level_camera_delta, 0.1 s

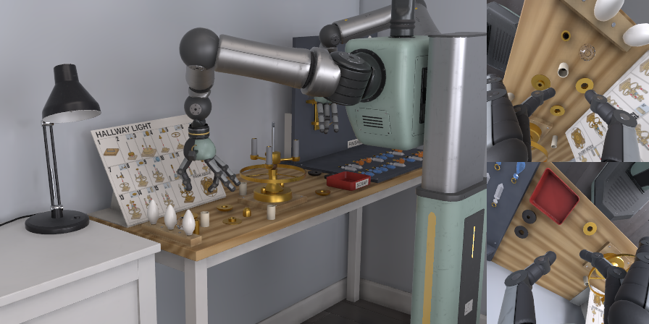R 274 416 2320, 0 100 1, 3 1 -100, 37, tips 0 -28 145, 23 103 129, 0 27 146, -23 102 129. L -123 515 1921, 2 100 7, -97 0 25, 47, tips 0 37 145, 23 -100 132, 0 -28 146, -23 -102 130. Base. Camera 630, 0 23 97, 100 0 0

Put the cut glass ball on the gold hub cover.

R500500500500500500499t500500500i500500500m500499500r500500500 L483519486498499501499t500498499i500497498m500498501r500498499 B500500500
